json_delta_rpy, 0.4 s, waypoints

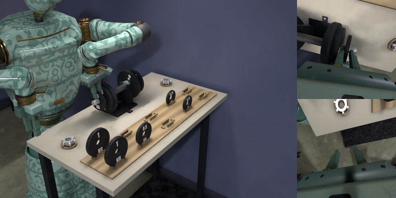R 449 -267 135, -1 0 -100, 99 15 -1, 44. L 367 82 120, -2 11 -99, 14 -98 -11, 17. Base. Camera 1492 -661 809, -64 60 -48, 69 72 -2

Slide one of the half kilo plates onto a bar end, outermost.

{"right": {"position": {"x": -0.6, "y": 0.7, "z": 0.9}}, "left": {"position": {"x": 0.0, "y": 0.0, "z": 30.0}, "rotation": {"roll": 0.1, "pitch": 0.0, "yaw": -0.1}}, "base": {"forward": -0.1, "left": -0.4, "turn_left": 0.0}}
